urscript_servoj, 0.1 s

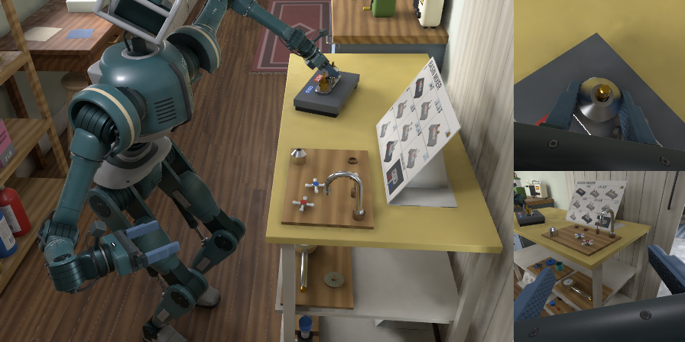R joints -14 35 51 105 124 -93 105, 333 -399 183, 52 85 -7, 84 -50 23, 110. L joints 35 112 -69 100 -127 23 69, 354 693 90, 55 45 -70, 63 -78 -1, 45. Torso joints 335. Base. Camera 899 -1010 952, -37 71 -60, 90 44 -5
servoj([-0.2407, 0.6039, 0.8976, 1.8290, 2.1677, -1.6239, 1.8382]) # right
rq_move(0) # right
servoj([0.6071, 1.9635, -1.2042, 1.7448, -2.2224, 0.4015, 1.2035]) # left
rq_move(151) # left
set_torso([0.335])
set_base([0.000, 0.000, 0.0000])

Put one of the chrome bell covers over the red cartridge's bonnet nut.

servoj([0.6097, 1.9597, -1.2060, 1.7450, -2.2287, 0.4044, 1.2082]) # left
rq_move(116) # left
